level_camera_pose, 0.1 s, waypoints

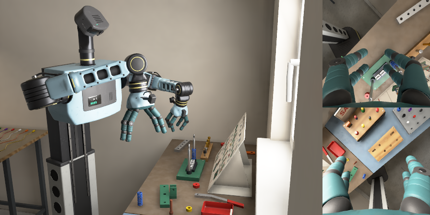R -64 389 1122, 9 98 -15, -83 0 -55, 112, tips 19 -66 131, 19 66 131, -19 66 131, -19 -66 131. L 62 587 1784, -18 95 27, 86 2 50, 32, tips 18 24 131, 19 -24 131, -19 -24 131, -19 23 131. Base. Camera 1581, 0 26 96, 100 2 0
R484597530509598485417500445112t500500500i500500500m500500500r500500500 L516647696482595527586502550032t500500500i500500500m500500500r500500500 B500500500

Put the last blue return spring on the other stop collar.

R484597530509599486417500445112 L511647697482595527586502551032
